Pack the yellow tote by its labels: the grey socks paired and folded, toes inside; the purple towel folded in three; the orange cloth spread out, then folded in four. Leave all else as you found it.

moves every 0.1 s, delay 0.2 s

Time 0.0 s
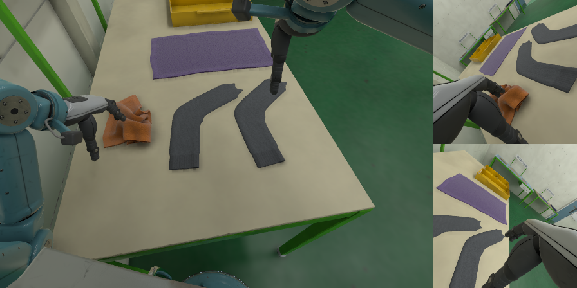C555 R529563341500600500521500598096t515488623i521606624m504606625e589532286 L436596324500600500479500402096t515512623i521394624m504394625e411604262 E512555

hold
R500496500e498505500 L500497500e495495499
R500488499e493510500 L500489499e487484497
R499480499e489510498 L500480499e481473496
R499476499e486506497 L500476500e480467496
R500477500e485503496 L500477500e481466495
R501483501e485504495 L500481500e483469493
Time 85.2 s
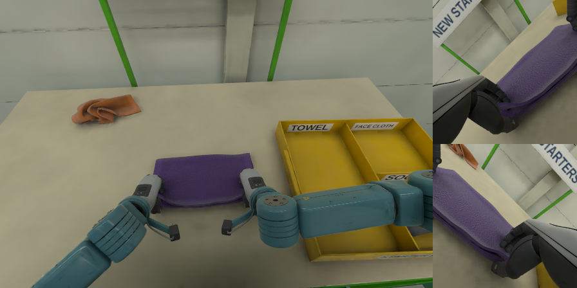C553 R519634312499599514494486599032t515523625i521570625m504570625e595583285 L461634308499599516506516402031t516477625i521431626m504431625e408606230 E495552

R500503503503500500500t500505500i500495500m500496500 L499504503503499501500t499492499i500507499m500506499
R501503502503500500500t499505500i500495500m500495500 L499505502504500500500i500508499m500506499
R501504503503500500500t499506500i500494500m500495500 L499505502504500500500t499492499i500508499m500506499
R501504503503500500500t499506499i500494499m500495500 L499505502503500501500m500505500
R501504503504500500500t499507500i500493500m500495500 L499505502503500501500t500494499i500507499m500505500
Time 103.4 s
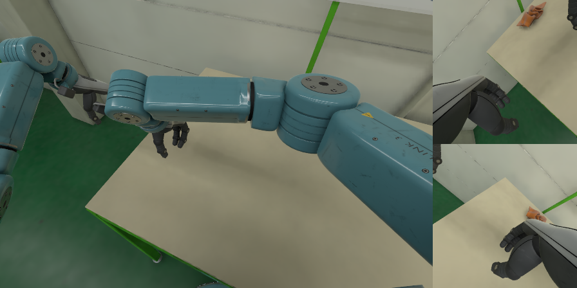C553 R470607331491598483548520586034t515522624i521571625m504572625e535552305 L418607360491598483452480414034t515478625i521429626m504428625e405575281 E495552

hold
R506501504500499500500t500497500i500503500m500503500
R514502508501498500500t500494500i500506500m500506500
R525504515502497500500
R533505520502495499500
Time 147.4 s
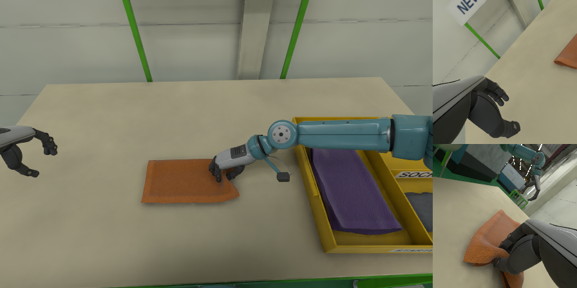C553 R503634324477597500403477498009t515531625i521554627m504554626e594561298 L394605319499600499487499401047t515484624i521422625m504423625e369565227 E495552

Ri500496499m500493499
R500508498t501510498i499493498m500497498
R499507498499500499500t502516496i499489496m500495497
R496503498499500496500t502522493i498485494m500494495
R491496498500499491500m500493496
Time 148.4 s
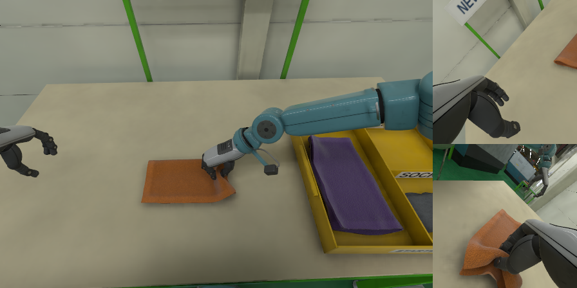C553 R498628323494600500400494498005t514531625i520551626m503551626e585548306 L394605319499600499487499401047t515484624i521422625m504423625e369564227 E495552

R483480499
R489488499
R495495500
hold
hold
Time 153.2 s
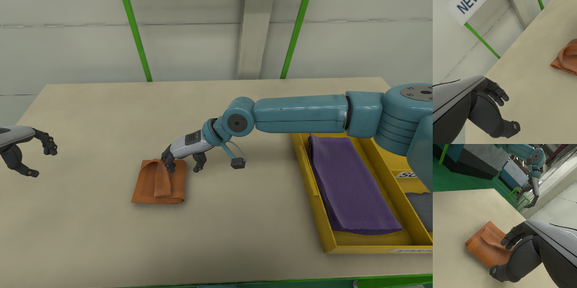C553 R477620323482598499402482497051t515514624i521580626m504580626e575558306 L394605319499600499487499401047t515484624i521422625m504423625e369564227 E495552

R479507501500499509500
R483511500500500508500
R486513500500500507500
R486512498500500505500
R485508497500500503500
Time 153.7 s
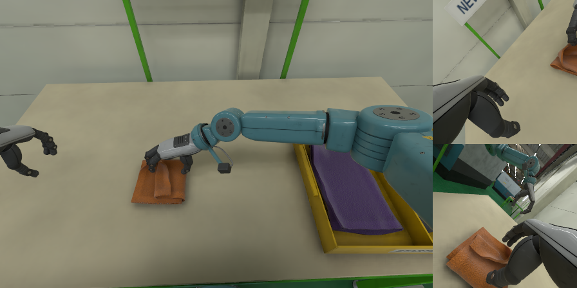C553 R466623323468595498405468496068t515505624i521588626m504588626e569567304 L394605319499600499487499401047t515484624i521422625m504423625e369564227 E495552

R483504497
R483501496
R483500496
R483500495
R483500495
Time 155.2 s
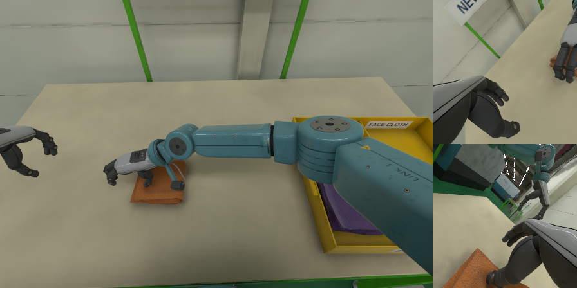C553 R440627316467594499406467496068t515505624i521588626m504588626e545570302 L394605319499600499487499401047t515484624i521422625m504423625e369565227 E495552

R484490497501500492500e478491497
R490480500501500490500e481485500
R498475501501500489500e488480504
R504474504500501490500
R506480504500501492500
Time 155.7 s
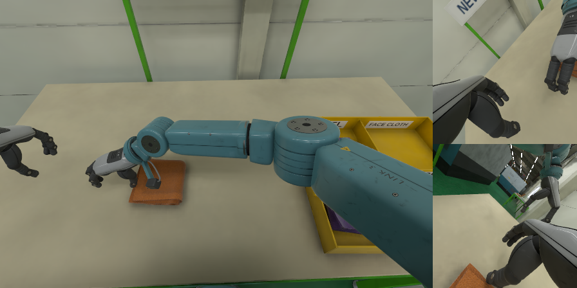C553 R433623314479598499402479495068t515505624i521588626m504588626e534567300 L394605319499600499487499401047t515484624i521422625m504423625e369564227 E495552

R504488502500500495500
R502495500
hold
hold
hold
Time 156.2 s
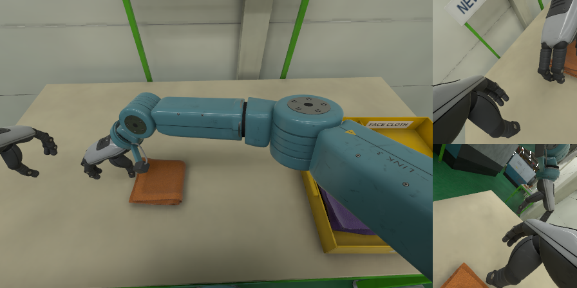C553 R435615316490600500401490496068t515505624i521588626m504588626e532559303 L394605319499600499487499401047t515484624i521422625m504423625e369564227 E495552

R505500501t500505500i500497500m500497500
R512501502500500501500t500511500i500492500m500491500
R522503504500501501500t500513500i500489500m500488500
R530505505500502502500t500506500i500493500m500492500
R538506506500502502500t500504500i500498500m500499500
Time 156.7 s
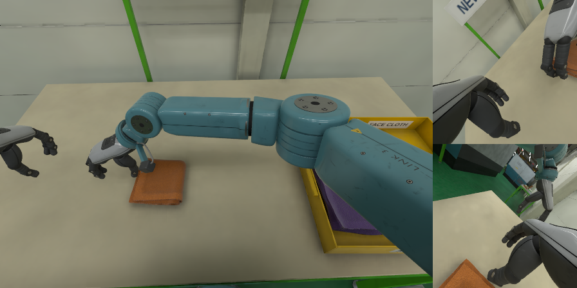C553 R438615316490599500401490496057t515511624i521583626m504583626e535560303 L394605319499600499487499401047t515484624i521422625m504423625e369564227 E495552

R544507507500502502500t500499500i500498500m500498500e546503507
R547507508499502502500t500503500i500496500m500497500e548502504
R547506508499502502500t500502500i500497500m500498500
R542506506t500509499i500494499m500496499
R535505505500501501500t500499500i500499500m500499500
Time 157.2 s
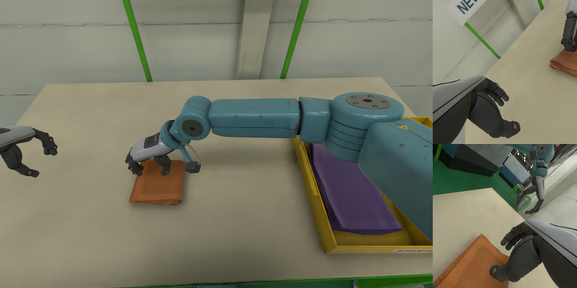C553 R459618320486599500401486500044t515517624i521576626m504576626e557562307 L394605319500600499487499401047t515484624i521422625m504423625e369564227 E495552

R525503504500501501500t500505499i500496499m500497499
R516502503t500498500i500501500m499500500
R508501501i500501500
Rt500498501
Rm500501500
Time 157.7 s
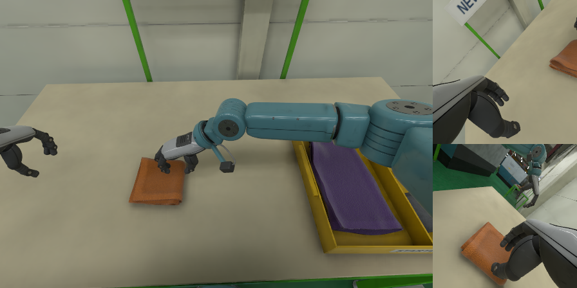C553 R473620322484599501401484501037t515521624i521573625m504574625e573563305 L394605319499600499487499401047t515484624i521422625m504423625e369564227 E495552

hold
hold
R499509500500501500500
R499518499500502500500
R499526498500503500500
R499529499500503500500e495512496
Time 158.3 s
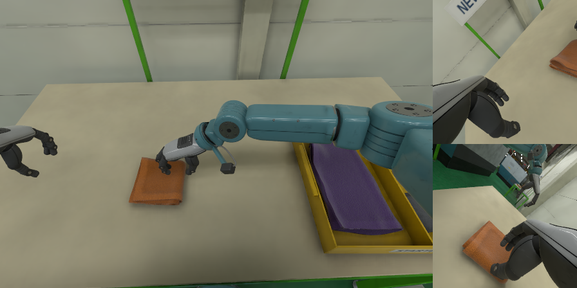C553 R474622322484599500401484502040t515519625i521574625m504575625e573564305 L394605319499600499487499401047t515484624i521422625m504423625e369564227 E495552

R498525499
R499518499500501500500
R500511500
hold
R501504500
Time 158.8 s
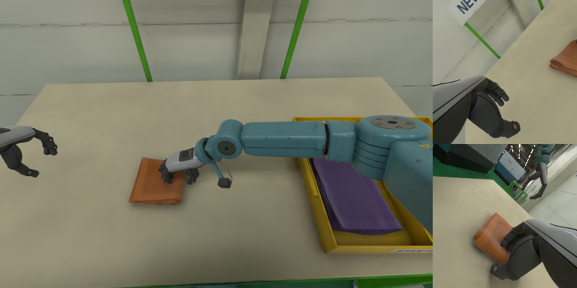C553 R473634321484599501401484506040t515519625i521574625m504575625e571570303 L394605319499600499487499401047t515484624i521422625m504423625e369564227 E495552

Rm501500501
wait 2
R501504500500500500500t500506500i500496501m500496501
R501504499500500501500i500496500m500495500
R501505499500499502500i500496500
R501505499500499502500t500505500i500494500m500494500
R500504499499500502500t500505500i500495500
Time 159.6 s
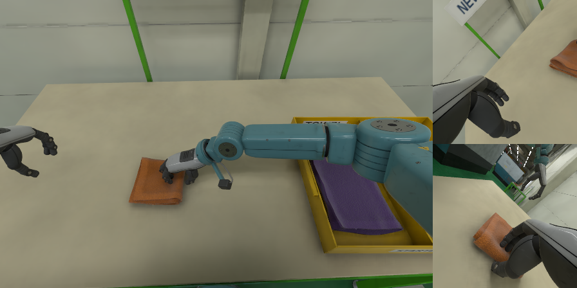C553 R473634321481598501402481506033t515524625i521571626m504572625e571571302 L394605319499600499487499401047t515484624i521422625m504423625e369564227 E495552

R499505499499500502500i500495500m500495500
R499505500500500503500t500505500i500493500m500494500
R500505500500500503500t500505500
R500505500500500503500i500494500m500495500
R499505500500500503500t500506499i500492499m500494499
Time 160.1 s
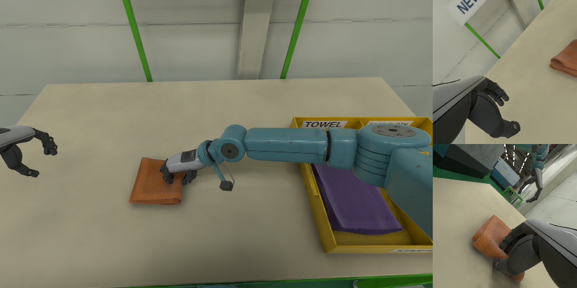C553 R471634322475597502403475505022t516529625i521566626m504566626e572573301 L394605319499600499487499401047t515484624i521422625m504423625e369564227 E495552

R499506500500500503500t500507499i500492499m500494499
R499506500500500502500t500502499i500496499m500494499
R499506499500500501500i500498499m500495500
R498507499500500501500t500506498i500494498m500498499
R497507500t501513497i499491498m500497499
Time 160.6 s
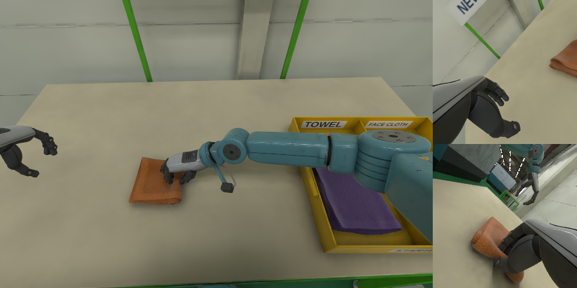C553 R470633322469595502405469505016t515530625i521561626m504562626e573575300 L394605319499600499487499401047t515484624i521422625m504423625e368564227 E495552

Rt502519495i499488496m500496498
R498507499i499489497
Ri499490496
Rt503515495i499490496
hold
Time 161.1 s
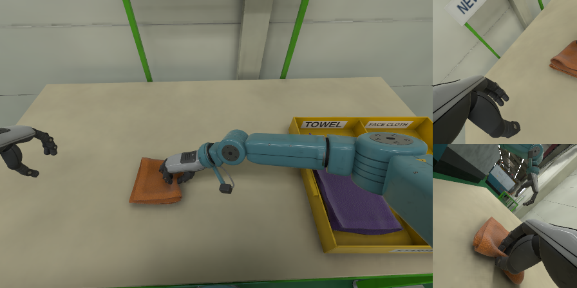C553 R469634322468595502405468505009t514535624i521558625m504560624e572576299 L394605319499600499487499401047t515484624i521422625m504423625e368564227 E495552

R500505500
R499504500499500497500i500489497
R498499500499499492500
R496493499499499488500
R495488499499500484500m500496499
R495482500499500482500i499490496e477470516
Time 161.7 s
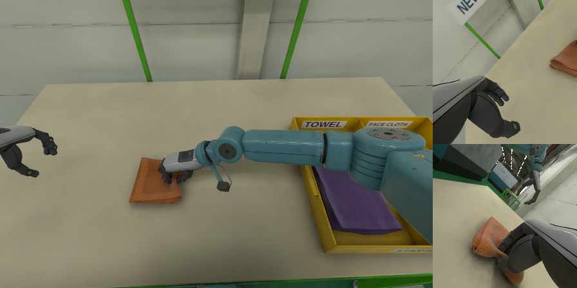C553 R469633322474597501404474505008t513535624i521557626m504560625e571574301 L394605319499600499487499401047t515484624i521422625m504423625e368564227 E495552

R494475501499500484500e477468515
R494470501499500488500t504515495i499490496
R493463501499500493500
R494457501500500497500
R497453500500500499500
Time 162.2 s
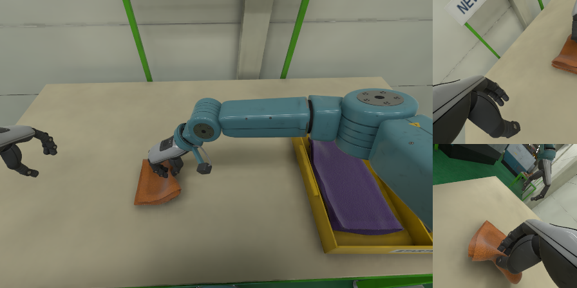C553 R467621321499600500400499505006t512536624i521556625m504559625e561560307 L394605319499600499487499401047t515484624i521422625m504423625e369564227 E495552

R500451499
R504450500e506471504
R506452500e507471503
R506462500
R504475499
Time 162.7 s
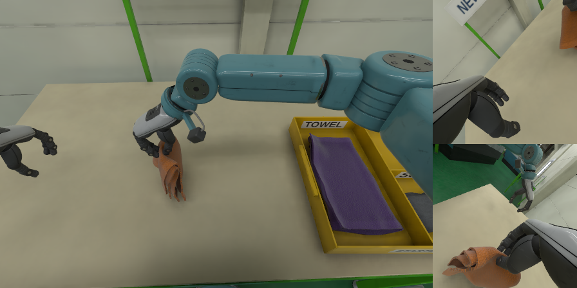C553 R467596322501600500400501505006t512536624i521556625m504559625e561547310 L394605319499600499487499401047t515484624i521422625m504423625e369564227 E495552

R502487500
hold
hold
hold
hold
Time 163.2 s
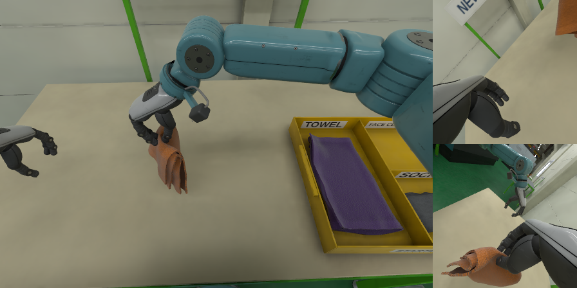C553 R468587321501600500400501505006t512536624i521556625m504559625e563541311 L394605319499600499487499401047t515484624i521422625m504423625e369564227 E495552

hold
hold
B500495500
B501483499
B502469499
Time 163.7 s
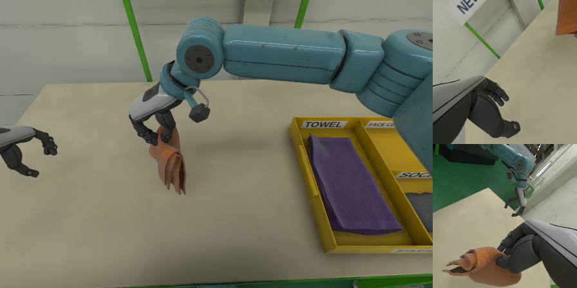C553 R468587321501600500400501505006t512536624i521556625m504559625e563541311 L394605319499600499487499401047t515484624i521422625m504423625e369564227 E495552

L503499500500500500500 B502457498
B502447498
L501500500 B503441497
B503439497
Rm500496498 B503441497
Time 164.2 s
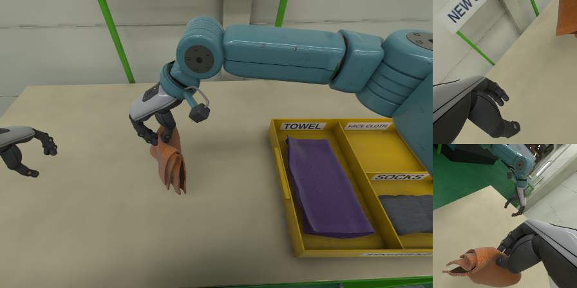C553 R468587322501600500400501505006t512536624i521556625m504559625e560541311 L394605319500600499487499401047t515484624i521422625m504423625e366564226 E495552

B502446498
B502455498
B501466499
B501479499
hold
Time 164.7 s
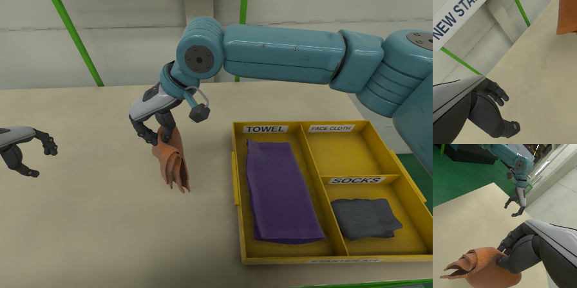C553 R468587321500600500400500505006t512536624i521556625m504558624e560541311 L394605319500600499487499401047t515484624i521422625m504423625e366565227 E495552

hold
hold
hold
L501499500
hold
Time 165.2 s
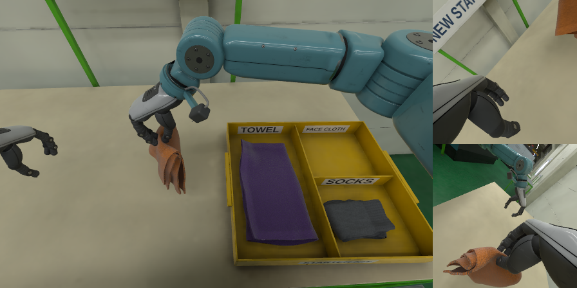C553 R468587321501600500400501505006t512536624i521556625m504558624e563541311 L394605319500600499487499401047t515484624i521422625m504423625e369565227 E495552

hold
hold
hold
hold
hold
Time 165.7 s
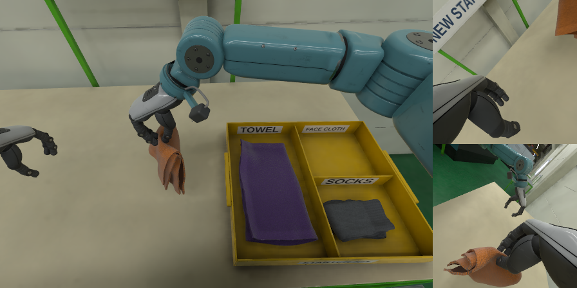C553 R468587321501600500400501505006t512536624i521556625m504558624e563541311 L394605319500600499487499401047t515484624i521422625m504423625e369564227 E495552

hold
hold
hold
hold
R508501502
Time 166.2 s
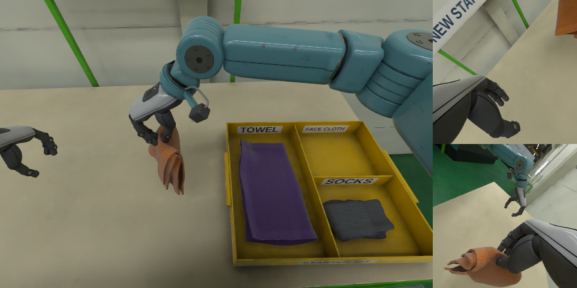C553 R468587321501600500400501505006t512536624i521556625m504558624e563541311 L394605319500600499487499401047t515484624i521422625m504423625e369564227 E495552

R518502505
R532503508500499500500
R543504511
R550505513500498500500
R554506514e543504488
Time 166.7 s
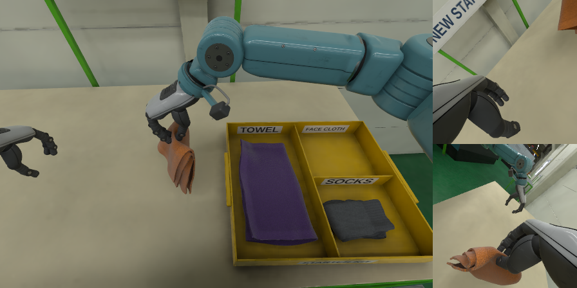C553 R478588324501600500400501505006t512536624i521556625m504558624e569542310 L394605319500600499487499401047t515484624i521422625m504423625e369564227 E495552

R555506514e543503485
R555506514499499500500e540504483
R554506513499498500500e537504481
R554506514500498500500
R555505514
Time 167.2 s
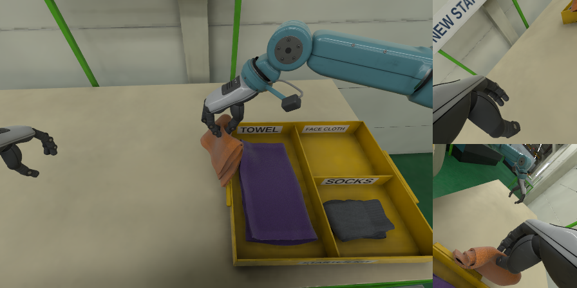C553 R506591331500600500400500502006t512536624i521556625m504558624e592545303 L394605319500600499487499401047t515484624i521422625m504423625e369564227 E495552

R555506514500499499500
R555506515500499499500
R554506514500498500500
R553506513e518499484
R552508511500499501500e516499485
